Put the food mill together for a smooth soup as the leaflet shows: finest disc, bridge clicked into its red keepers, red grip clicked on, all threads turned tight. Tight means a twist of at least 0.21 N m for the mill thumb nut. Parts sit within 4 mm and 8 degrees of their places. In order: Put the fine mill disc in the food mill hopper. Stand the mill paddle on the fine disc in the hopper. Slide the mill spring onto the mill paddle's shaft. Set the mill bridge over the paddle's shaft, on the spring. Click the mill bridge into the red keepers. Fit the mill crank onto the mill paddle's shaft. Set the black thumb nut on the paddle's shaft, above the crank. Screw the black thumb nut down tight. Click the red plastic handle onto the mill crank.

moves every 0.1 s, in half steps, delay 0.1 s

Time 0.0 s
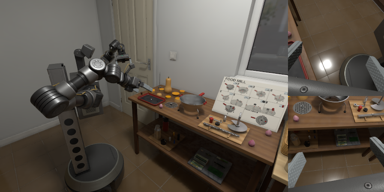C524 R503578443569560542567471432110e411560375 L459571566520564426402511482110e405562654

hold
R500496500 L500496500
R500488500e500488500 L500488500e500488500
R500476500e500476500 L500476500e500476500
R500462500e500462500 L500462500e500464500
R498452500e500456502 L500454500e500456498
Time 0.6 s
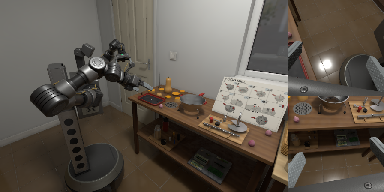C524 R503575443569560542567471432110e411556376 L459568566520564426402511482110e405557654

R500448500e498452502 L500448500e500450498
R500450500e500452502 L498450500e500452498
R500454500e500454500 L498452500e500454500
R498456500e500456500 L500456500e500456500
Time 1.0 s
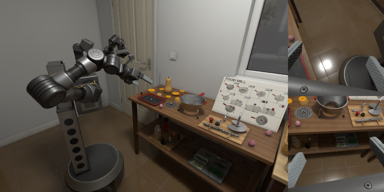C524 R503565443569560542567470432110e411548376 L459558566520564426402510482110e405550653

R500456500e500456500 L500456500e500456500
R500458500e500458500 L500458500e500458500
R500458500e500458500 L500458500e500458500
R500458500e500458500 L500460500e500458500
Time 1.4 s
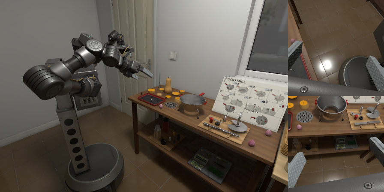C524 R503556443569560542567471432110e411539376 L459550566520564426402511482110e405541653

R500456500e500456500 L500456500e500456500
R500456500e500456500 L500456500e500456500
R498456500e500456500 L500456500e500456500
R500456500e500456500 L498456500e500456500
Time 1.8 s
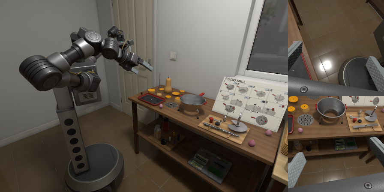C524 R503548443569560542567471432110e411531376 L459541566520564426402511482110e405532653

R500456500e500456500 L498456500e500456500
R500456500e502456500 L500456500e500456500
R498456500e500456500 L500456500e500456500
R500460502e502458498 L500460500e500458502
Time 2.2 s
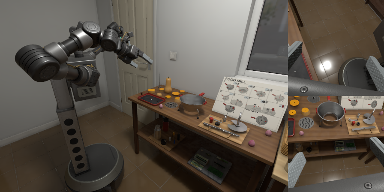C524 R503539443569560542567471432110e411522376 L459532566520565426402510482110e405523653

R500472500e502466496 L500472500e500468504
R500484500e502480496 L500484502
hold
hold
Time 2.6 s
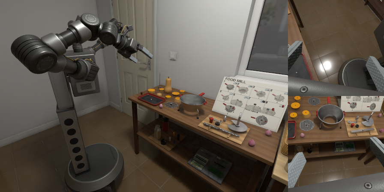C524 R503533443569560542567470432110e411515375 L459526566520564426402511482110e405516654

hold
hold
hold
B500500495
B500500486
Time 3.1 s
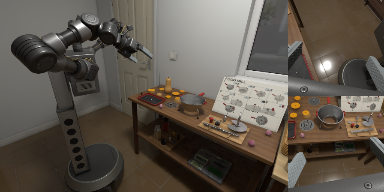C524 R503533443569560542567471432110e411515375 L459526566520564426402511482110e405516654

B500500475
L500500496 B500500465
R498500496 B500500456
B500500447
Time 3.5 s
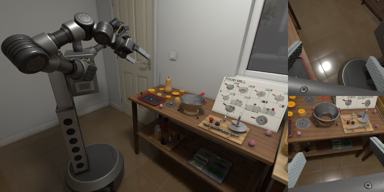C524 R498533435571560537563470428110e402515373 L462526561516564425401511488110e414516652

L500498498 B500500440
B500500433
R500498498 B500500428
B500500422
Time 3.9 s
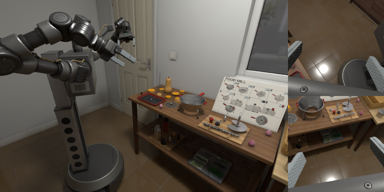C524 R483533415576560525550471418110e378515370 L469526545503564424401511505110e437516643

R498500498 L500500498 B500500419
B500500417
B500500417
B500500416
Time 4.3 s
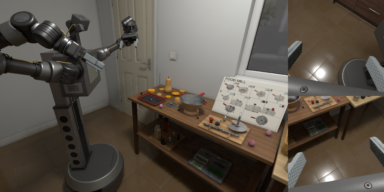C524 R457533392580560506529471409110e345515373 L474526522485564425405510528110e466516624

B500500418
B500500421
B500500426
B500500432
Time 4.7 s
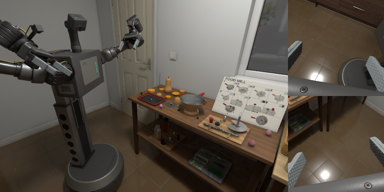C524 R422533374579560485504471405110e306515388 L473526495465564432416510553110e494516593

B500500438
R502498502 B500500445
L502500502 B500500454
B500500463
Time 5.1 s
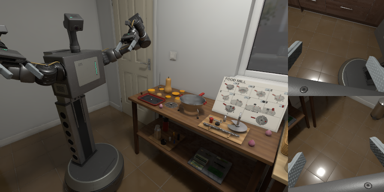C524 R400533368576560473489471405110e290515398 L469526479455565438425510565110e504516576

B500500473
R502500502 L500500504 B500500483
R504500502 B500500493
L502498504 B505500499
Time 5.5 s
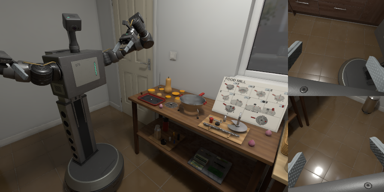C524 R387533367573560466481471406110e280515406 L466526471450565442431510572110e509516565

B513500501
B522500501
B531500500
B540500500
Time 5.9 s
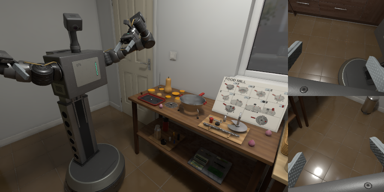C524 R391532365573559466481470406110e285515403 L469525470450564442431511572110e513516563

B548500500
B555500501
B560500500
L504502498 B565500500
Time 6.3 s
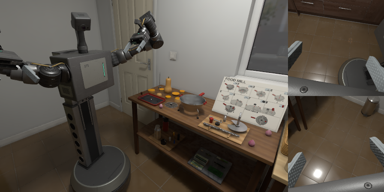C524 R408533355573559466481470406110e301515394 L486526460450565442431511572110e530516553

B569500500
B571500501
B572500501
B571500500
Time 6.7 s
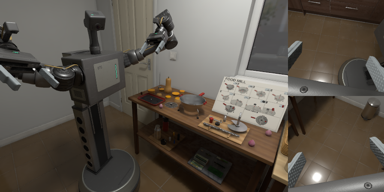C524 R434533341573560466481471406110e327515380 L512526446450564442431511571110e555516540

B570500500
B568500500
B563500500
B559500500
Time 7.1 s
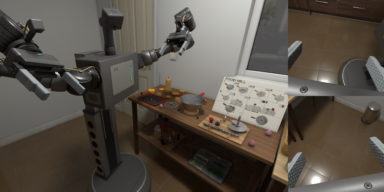C524 R460533327573560466481471406110e352515365 L538526432450564442431510571110e581516526

B552500500
B545500501
B537500501
B529500500
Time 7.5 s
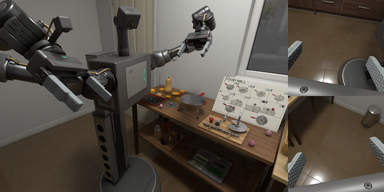C524 R480533316573560466481471406110e372515354 L558526421450564442431510571110e600516515

B519500500
B510500500
B503500503
B500500511
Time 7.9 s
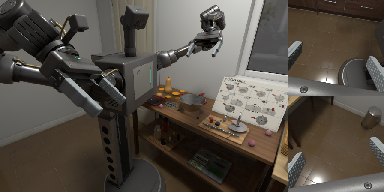C524 R488533311573560467481471406110e380515350 L566526416450564442431510571110e608516510

B499500523
R504500500 B500500534
B500500544
R506500502 B500500554
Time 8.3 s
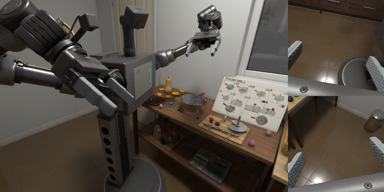C524 R496533313575560471486471405110e386515345 L567526422454565439427511567110e605516518

L500500504 B500500564
B500500570
R500498502 B500500575
B500500578
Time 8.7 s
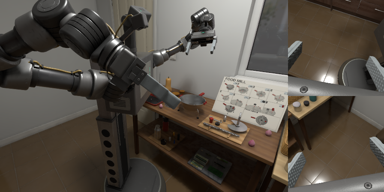C524 R521533319579560484503471404110e408515331 L572526440465564432416511553110e592516541

B500500582
B500500582
B500500581
B500500577
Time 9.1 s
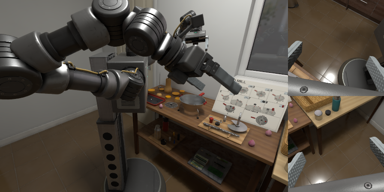C524 R553533334580560503526471408110e439514319 L574526463482564426406510532110e569516566

B500500573
B500500568
B500500560
B500500551
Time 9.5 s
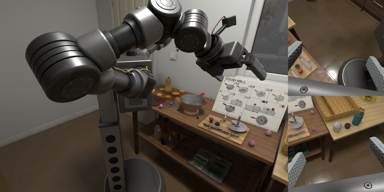C524 R577533355578560520545471416110e470514315 L570526485498564424401511511110e544516584

R498500498 B500500542
L500500498 B500500532
B500500521
R498500498 B500500509
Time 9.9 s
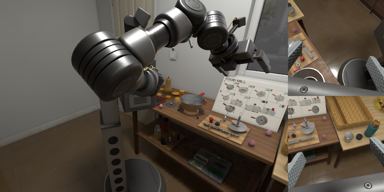C524 R590533369574560530555470422110e488515316 L566526497508564424401511498110e527516592

R498500496 L502500498
hold
hold
hold
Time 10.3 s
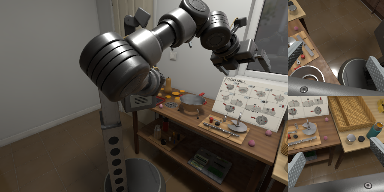C524 R591533370574560531557471423110e490515316 L565526498509564424401511497110e525516593

hold
L513522519502494500460
L526546536504486502460
L542572557506474504460
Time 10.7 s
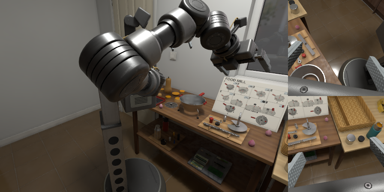C524 R591533370574560531556471423110e490515316 L568530502512566426401510493108e524519595

L551586569508466503460
L557594576508458503460
L557596578510454505467
L557594578510450507500
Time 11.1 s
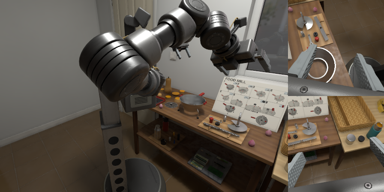C524 R591533370574560531557471423110e490515316 L579548516529570435406508467050e520527601

L555596581513446509500
L555596583513442509500
L555596583511440511500e494514506
L555598583509438513500e498510504
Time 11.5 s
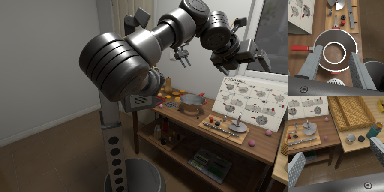C524 R591533370574560531556471423110e490515316 L590568532545577455425506434046e518533604

L553594583509438513500e512512495
L553596583507436514500e521520491
L553596581505436514500e529526486
L551598583505438516500e535518480
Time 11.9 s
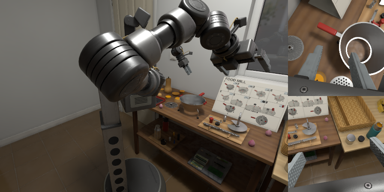C524 R591533370574560531556471423110e490515316 L599585547551583477454504411046e519536603

L549596583503440516500e539514475
L549594581501442514500e540522473
L549596579499444512500e540534473
L549598577499446512500e546544467
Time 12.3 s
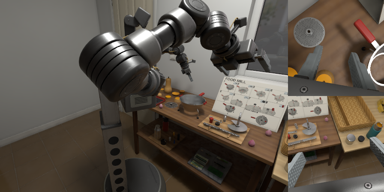C524 R591533370574560531556471423110e490515316 L611607565546589500497502400046e528542598

L549596575497450510500e546548465
L544598567497458510500e546548461
L540592558497464508500e541548459
L531578538498474504500e532550466
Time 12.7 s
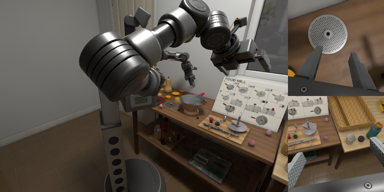C524 R591533370574560531556470423110e490515316 L618624578538592510524500403046e535549593

L522558523498482502500e520542475
L511532509
L504512502
hold
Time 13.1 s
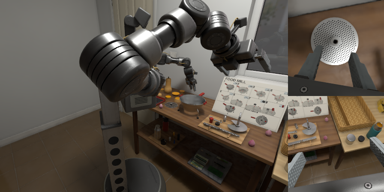C524 R591533370574560531557471423110e490515316 L622634582535593513535500406046e540557587

hold
hold
L504522504
L510544505
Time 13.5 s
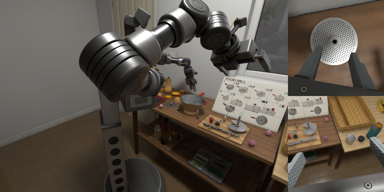C524 R591533370574560531556471423110e490515316 L622635582535593513535500406046e540558587

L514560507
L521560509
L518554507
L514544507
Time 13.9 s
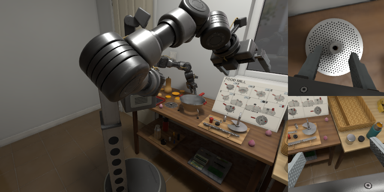C524 R591533370574560531556471423110e490515316 L626647584535593513535500406046e544565581

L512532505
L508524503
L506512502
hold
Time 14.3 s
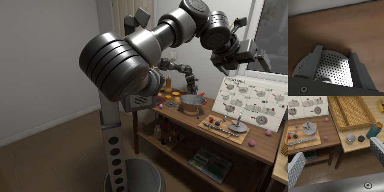C524 R591533370574560531556471423110e490515316 L628652584535593513535500406046e545568578

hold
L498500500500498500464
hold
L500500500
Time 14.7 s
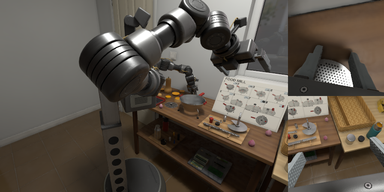C524 R591533370574560531556471423110e490515316 L628653585535593513535500406046e546568578

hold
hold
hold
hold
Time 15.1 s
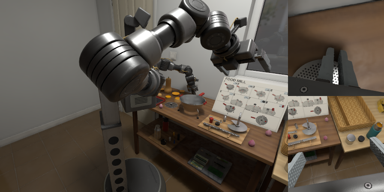C524 R591533370574560531556471423110e490515316 L628653585535593513535500406010e546568578

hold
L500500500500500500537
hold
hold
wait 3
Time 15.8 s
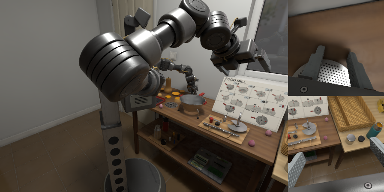C524 R591533370574560531556471423110e490515316 L628653585535593513535500406046e546568578

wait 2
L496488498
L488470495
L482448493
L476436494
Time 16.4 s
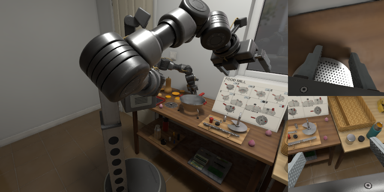C524 R591533370574560531557471423110e490515316 L627650584535593513535500406047e545567580

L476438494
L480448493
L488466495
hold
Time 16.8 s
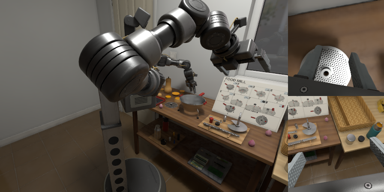C524 R591533370574560531556471423110e490515316 L622638582535593513535500406047e540560586

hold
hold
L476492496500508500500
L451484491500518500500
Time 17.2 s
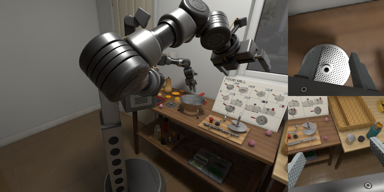C524 R591533370574560531556471423110e490515316 L622636582535593513535500406047e540559587

L427480489500528498500
L419486487500532500500
L435504490500528500500
L463522492498520500500
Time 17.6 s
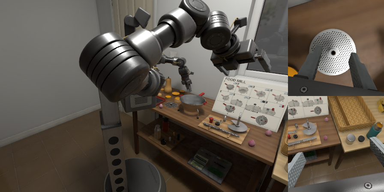C524 R591533370574560531557471423110e490515316 L609633580537592508520500402047e529557598

L486524497
L496512498500504502500
L500500500
L500498500500500500500
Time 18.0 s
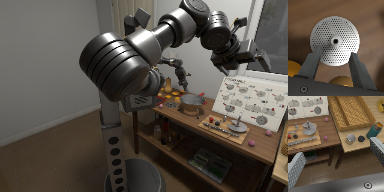C524 R591533370574560531557471423110e490515316 L605637579537593504510500401047e525559601

hold
L506514502
L516540501
L524562502
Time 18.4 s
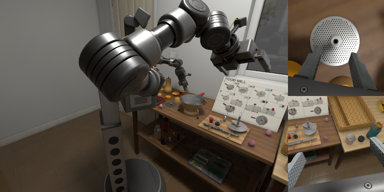C524 R591533370574560531556470423110e490515316 L605638579537593504511500401047e526561600

L526568504
L524556502
L516542501
L508524501
